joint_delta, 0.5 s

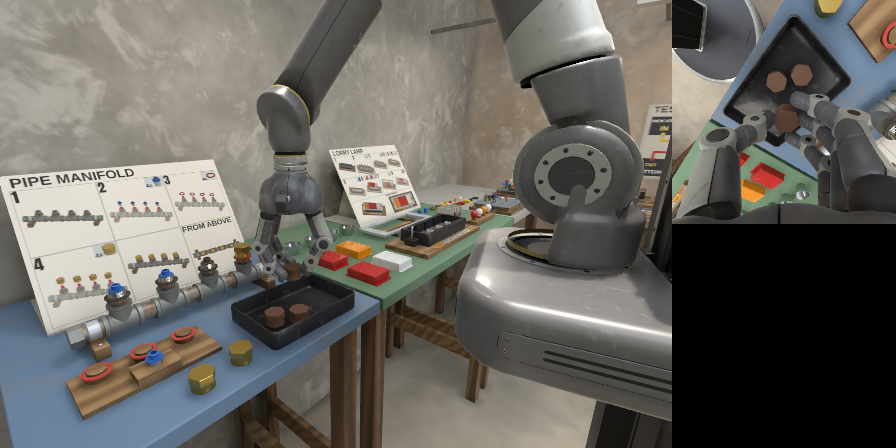R joints 9 15 11 127 -16 44 -28, 472 12 949, 1 1 -100, 93 38 1, 28, tips 0 -23 176, 30 16 176, 0 28 179, -30 13 176. Torso joints 758. Base. Camera 119 510 1199, 45 -85 -27, -88 -47 -1

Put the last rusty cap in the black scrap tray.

R461554436541535389774485t500511496i500500500m500484495r500501500 B500500500
